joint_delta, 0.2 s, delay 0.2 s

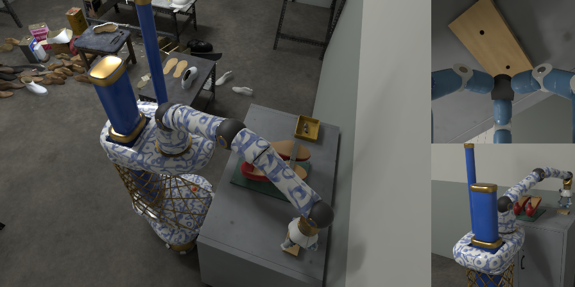R joints 21 58 -6 47 6 75 44, 631 -251 61, -1 1 -100, 34 -94 -1, 18, tips 0 -18 132, 15 8 132, -14 8 132. Torso joints 552. Base. Camera 452 -600 986, -19 56 -81, 94 34 2

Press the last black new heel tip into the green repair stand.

R470329532711466456361485t500507496i490495493m510494493 B500500500
